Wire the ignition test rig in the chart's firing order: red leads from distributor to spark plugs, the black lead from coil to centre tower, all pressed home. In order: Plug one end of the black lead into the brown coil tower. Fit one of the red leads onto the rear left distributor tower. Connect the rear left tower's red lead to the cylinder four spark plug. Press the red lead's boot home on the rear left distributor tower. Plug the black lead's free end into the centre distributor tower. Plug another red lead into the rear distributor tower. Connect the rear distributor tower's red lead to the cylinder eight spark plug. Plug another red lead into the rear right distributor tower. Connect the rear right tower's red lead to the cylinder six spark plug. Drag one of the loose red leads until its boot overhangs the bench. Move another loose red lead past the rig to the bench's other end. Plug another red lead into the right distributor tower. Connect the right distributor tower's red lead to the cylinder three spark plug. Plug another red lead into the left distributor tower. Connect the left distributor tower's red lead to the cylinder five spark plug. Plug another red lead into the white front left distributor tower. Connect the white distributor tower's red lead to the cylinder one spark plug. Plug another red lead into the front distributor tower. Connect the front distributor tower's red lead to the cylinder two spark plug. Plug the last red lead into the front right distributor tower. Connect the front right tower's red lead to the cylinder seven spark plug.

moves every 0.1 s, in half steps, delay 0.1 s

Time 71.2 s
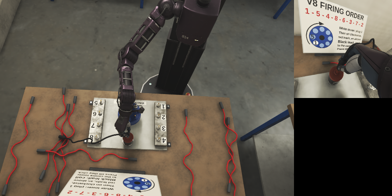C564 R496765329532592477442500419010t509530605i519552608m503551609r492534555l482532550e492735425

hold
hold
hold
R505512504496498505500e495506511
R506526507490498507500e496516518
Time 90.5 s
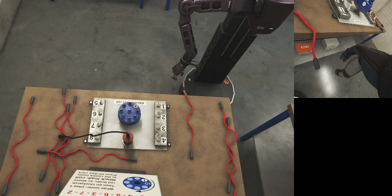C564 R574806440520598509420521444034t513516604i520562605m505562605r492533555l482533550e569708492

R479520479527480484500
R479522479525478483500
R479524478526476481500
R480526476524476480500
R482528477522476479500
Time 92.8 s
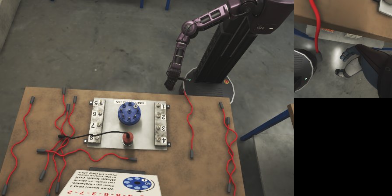C564 R569819433537576554457565438034t513516604i520562605m505562605r492533556l482533550e580735478

R579524485488498508500
R564524489489500506500
R548522491
R536516492
R522508495
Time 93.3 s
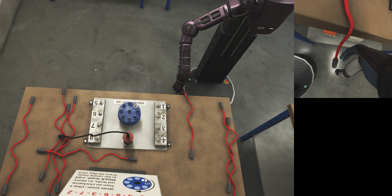C564 R584825429532582548454558433034t513516604i520562605m505562605r492533556l482533550e582739481

R512504497
hold
R502502501
hold
hold
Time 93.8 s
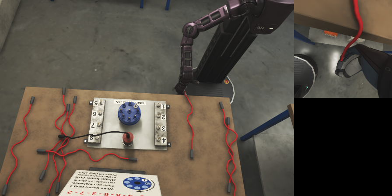C564 R586826429532582548454558433034t513516604i520562605m505562605r492533556l482533550e583740481

hold
R502506501505498502500
R502510501509498504500
R504510500509498504500
hold
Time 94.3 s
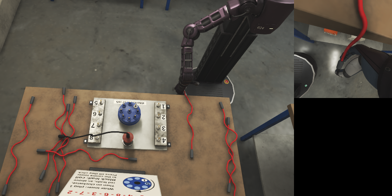C564 R587828429531580551453560435034t513516604i520562605m505562605r492533556l482533550e584742479

R504502502
R501502503
hold
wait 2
R503500499
R504502500501502498500
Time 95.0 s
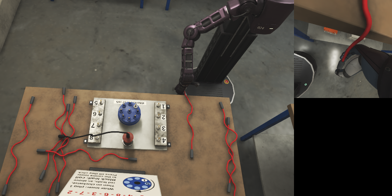C564 R587829429530580552453560435034t513516604i520562605m505562605r492533556l482533550e585742478

hold
R502500501
hold
hold
Rt501512500i498493501m498491501
Rt501517500i499493501m498492502
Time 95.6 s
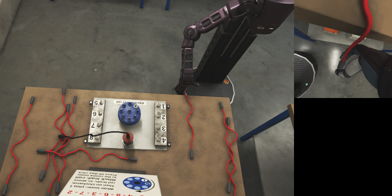C564 R587829429531579552453561436033t513516604i520562605m505562605r492533556l482533550e585742478

Ri499492501m498492501
Ri500492500m500489499
Rt500506500i499492500m500488498
Rt500510498i499492500m500488497
Rt499516495i499492499m500488495
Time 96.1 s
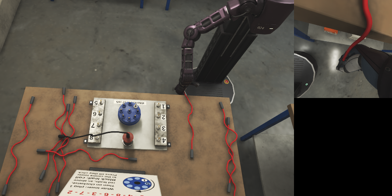C564 R587829429531579552453561436012t515527606i518552607m503551608r492533556l482533550e585742478

Rt498519494i499488497
Rt497519493m502490496
Rt496519492m502490496
hold
hold
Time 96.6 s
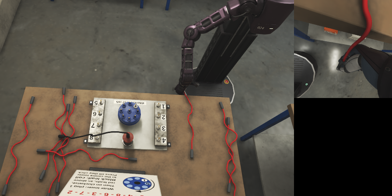C564 R587829429531579552453561436010t512528606i518549607m502551608r492533556l482533550e585742478

hold
hold
hold
hold
hold
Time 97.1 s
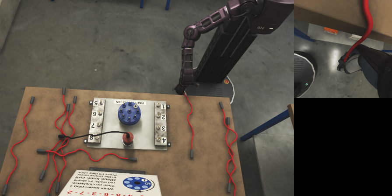C564 R587829429531579552453561436010t510528605i518549607m502551608r492533556l482533550e585742478

hold
hold
hold
R502474501
R502446501
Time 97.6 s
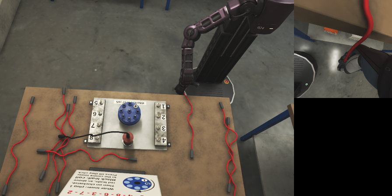C564 R587829429531579552453561436010t510528605i518548607m502552608r492533556l482533550e585742478

R500418500497498501500
R502406501494498499500
R500394500487500501500
R500390500482500501500
R496386498478498499500
